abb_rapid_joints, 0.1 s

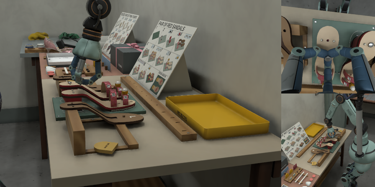R joints 5 25 123 -1 39 -70, 321 -38 97, -25 0 -97, 40 91 -11, 0, tips 0 -7 130, 7 3 129, -8 3 130. Torso joints 280. Base. Camera 191 -1159 377, 27 92 -27, 96 -28 1
MoveAbsJ [5.2,25.4,123.0,-1.3,38.6,-69.7], vmax, fine, tool0;
g_MoveTo 0.0;
Set_thumb [0.0,-7.3,129.6];
Set_index [7.1,2.7,129.5];
Set_middle [-7.6,3.5,129.6];
Set_torso [280.5];
Set_base [0.0,0.0,0.0];

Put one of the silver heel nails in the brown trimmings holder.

MoveAbsJ [4.1,28.2,115.1,-0.8,40.4,-81.1], vmax, fine, tool0;
g_MoveTo 17.8;
Set_thumb [0.0,10.3,113.3];
Set_index [-17.9,-10.2,101.0];
Set_middle [18.3,-9.5,101.1];
